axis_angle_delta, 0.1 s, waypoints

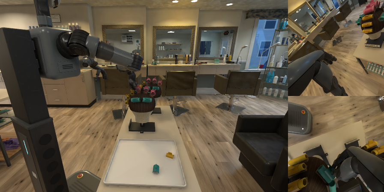R 526 -240 279, -34 -77 -54, 43 38 -82, 0, tips 17 40 123, 24 56 124, 6 54 124, -13 42 57. L 506 128 333, 0 0 -100, -100 0 0, 96, tips 17 13 122, 29 -106 123, 6 -107 125, -18 -107 121. Base. Camera -381 -857 568, 82 49 -30, 51 -86 -1

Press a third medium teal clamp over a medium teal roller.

right position: 0.0 0.0 0.0; rotation: 0.90 0.43 -0.01 0.2; thumb: 0.2 1.8 -0.7; index: -0.1 -0.9 -0.3; middle: 0.0 -0.9 -0.4; ring: 0.0 -0.1 0.1
left position: 0.0 0.0 0.0
base: 0.0 0.0 0.0
